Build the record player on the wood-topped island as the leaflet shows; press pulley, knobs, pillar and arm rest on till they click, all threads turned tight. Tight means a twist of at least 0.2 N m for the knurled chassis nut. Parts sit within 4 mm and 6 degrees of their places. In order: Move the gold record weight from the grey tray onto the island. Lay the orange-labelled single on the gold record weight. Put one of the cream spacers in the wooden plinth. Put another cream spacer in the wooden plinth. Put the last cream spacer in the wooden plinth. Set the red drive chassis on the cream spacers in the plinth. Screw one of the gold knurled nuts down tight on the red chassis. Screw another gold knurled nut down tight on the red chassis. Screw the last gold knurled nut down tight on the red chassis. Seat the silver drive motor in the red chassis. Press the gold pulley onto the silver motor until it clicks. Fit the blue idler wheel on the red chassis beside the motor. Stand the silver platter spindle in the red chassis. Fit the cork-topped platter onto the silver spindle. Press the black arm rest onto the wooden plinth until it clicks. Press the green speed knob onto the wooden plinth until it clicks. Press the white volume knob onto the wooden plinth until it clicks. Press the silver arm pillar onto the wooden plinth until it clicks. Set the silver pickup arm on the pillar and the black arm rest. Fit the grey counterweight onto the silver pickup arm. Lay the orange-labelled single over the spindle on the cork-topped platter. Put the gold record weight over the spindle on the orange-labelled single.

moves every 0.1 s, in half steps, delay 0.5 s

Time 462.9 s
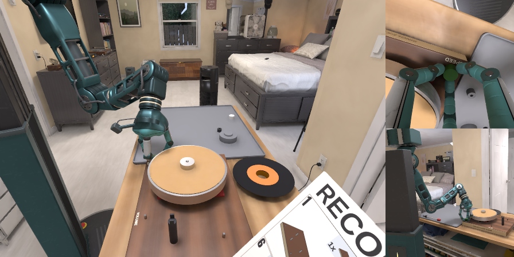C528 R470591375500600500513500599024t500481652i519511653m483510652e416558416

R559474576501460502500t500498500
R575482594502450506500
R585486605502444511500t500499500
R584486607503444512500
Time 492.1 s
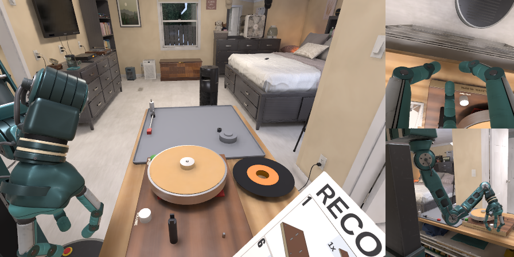C528 R448582305500600500525500597037t500473653i523513653m477513652e399558350

hold
hold
hold
hold
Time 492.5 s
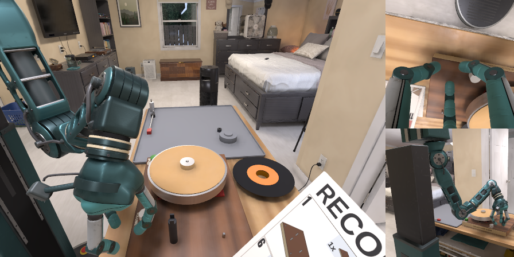C528 R470582307500600500526500597037t500473653i523513653m477513652e422558352

hold
hold
hold
hold
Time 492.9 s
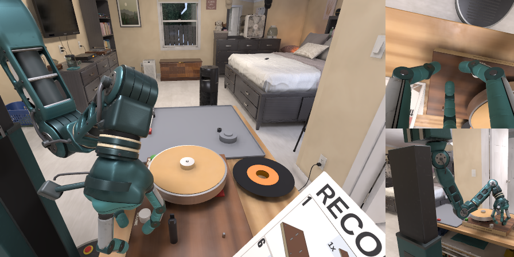C528 R471582307500600500526500597037t500473653i523513653m477513652e427558352

hold
hold
R501482502492500491500
R503464505485498481500
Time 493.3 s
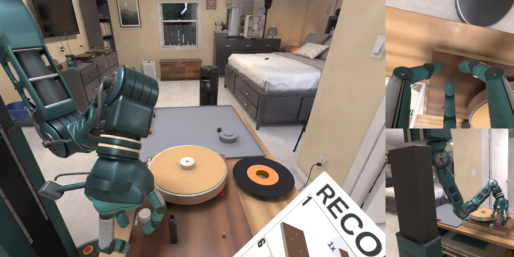C528 R472582307500600500526500597037t500473653i523513653m477513652e426558352

R508454512485496481500
R516454520490494485500
R541460540494486492500
R567470561497478495500
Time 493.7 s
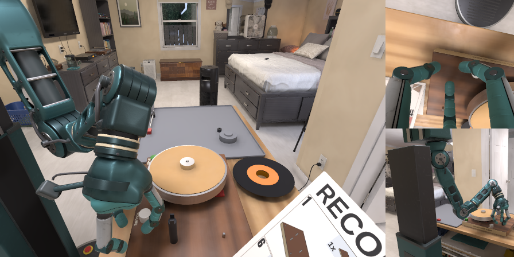C528 R471581307500600500526500597037t500473653i523513653m477513652e426558352

R583482581499472498500
R587492598502470499500
R581494610503468501500
R571494613503468501500
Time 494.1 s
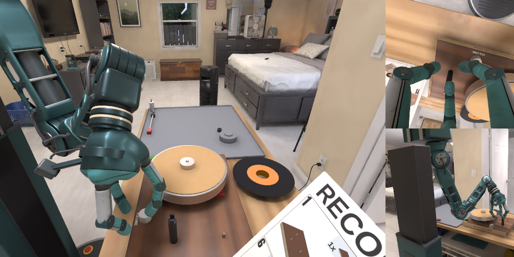C528 R473573309512599491524506597037t500473653i523513653m477513652e425559354

R563494619502468499500
R557494621503470498500
R549496626503470498500
R541496629503470501500
